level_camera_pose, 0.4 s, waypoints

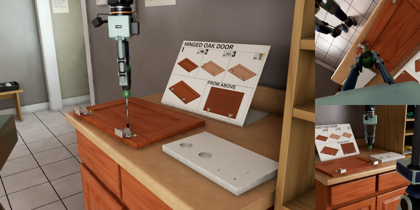R -106 180 893, 0 100 -2, 7 2 100, 31. Base. Camera 378, -1 29 96, 100 3 0
R474545473500600498507502600031 B500500500

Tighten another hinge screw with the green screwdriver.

R473545473500600498425502566022
